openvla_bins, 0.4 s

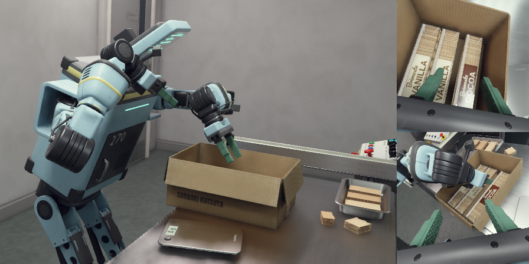R -93 -103 1418, 64 54 54, 42 34 -84, 76. L 112 78 1490, 48 88 -5, -41 17 -90, 66. Camera 575, 6 -97 -22

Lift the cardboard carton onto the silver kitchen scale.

173 160 120 117 178 149 143 152 102 181 122 130 114 146
